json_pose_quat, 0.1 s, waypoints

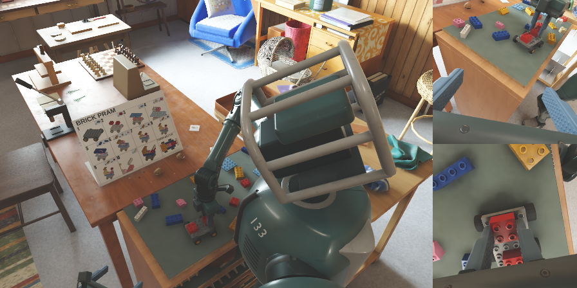R 267 -311 68, 0 0 -100, -55 83 0, 31. L 485 -21 149, -30 -84 -45, -94 34 0, 110. Base. Camera 169 450 1055, 6 -77 -64, -100 -7 -1
{"right": {"position": [0.267, -0.311, 0.068], "rotation": [0.002, -0.288, 0.958, 0.000], "gripper": 0.031}, "left": {"position": [0.485, -0.021, 0.149], "rotation": [0.430, 0.490, -0.696, 0.302], "gripper": 0.110}, "base": [0.000, 0.000, 0.000]}

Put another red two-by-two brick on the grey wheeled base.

{"right": {"position": [0.267, -0.311, 0.072], "gripper": 0.022}}
